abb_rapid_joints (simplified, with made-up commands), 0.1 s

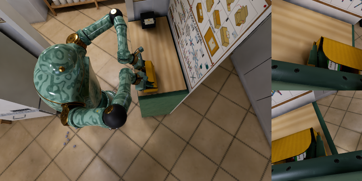R joints 138 16 -123 119 -141 83 95, 556 -77 114, 71 -8 -69, -14 -99 -3, 1. L joints 115 28 -100 121 -163 106 68, 560 82 114, 73 3 -68, 7 -100 3, 1. Torso joints 224. Base. Camera 469 -402 911, -2 35 -93, 99 -12 -7
T_ROB_R: MoveAbsJ [138.4,16.3,-123.0,119.1,-140.6,82.6,94.6], v10, fine, tool0;
T_ROB_R: g_MoveTo 1.5;
T_ROB_L: MoveAbsJ [115.2,27.6,-99.7,120.9,-163.4,105.6,68.3], v10, fine, tool0;
T_ROB_L: g_MoveTo 1.4;
Set_torso [223.8];
Set_base [0.0,0.0,0.0];

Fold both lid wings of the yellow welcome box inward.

T_ROB_R: MoveAbsJ [138.5,14.0,-126.3,123.1,-151.2,85.7,102.4], v200, fine, tool0;
T_ROB_R: g_MoveTo 3.5;
T_ROB_L: MoveAbsJ [125.5,22.6,-114.0,124.8,-164.5,100.3,87.0], v600, fine, tool0;
T_ROB_L: g_MoveTo 3.6;
